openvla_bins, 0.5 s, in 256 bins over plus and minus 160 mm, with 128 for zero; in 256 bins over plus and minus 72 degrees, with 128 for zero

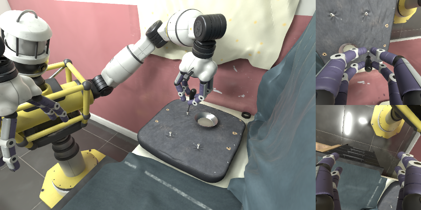R -444 115 626, 0 82 58, 24 -56 79, 202, tips 29 -117 235, 29 116 235, -29 116 235, -29 -116 235. L 159 -43 844, -6 67 74, -79 -48 37, 11, tips 29 19 235, 29 -18 235, -29 -22 235, -29 24 235. Camera 672, 0 -82 -58

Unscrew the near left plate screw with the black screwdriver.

128 128 128 128 128 128 255 128 128 128 128 128 128 128 128 128 128 128 128 149 130 127 132 62 52 15 128 128 128 128 128 128 128 128 128 128 128 128
